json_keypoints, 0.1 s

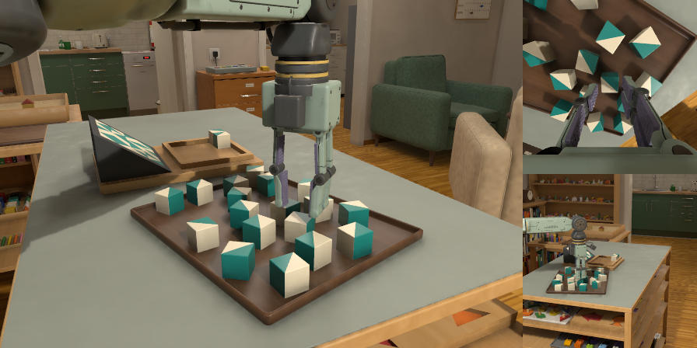R 721 -104 69, 0 0 -100, 63 -78 0, 40. Base. Camera 472 -538 272, 38 86 -33, 91 -41 -2
{"arm": {"points": [721.3, -103.7, 188.6, 702.4, -80.7, 68.6, 739.7, -127.1, 68.6]}, "base": [0.0, 0.0, 0.000]}

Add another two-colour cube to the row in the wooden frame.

{"arm": {"points": [722.0, -103.0, 181.6, 703.1, -80.0, 61.6, 740.4, -126.4, 61.6]}, "base": [-0.1, -0.1, 0.000]}
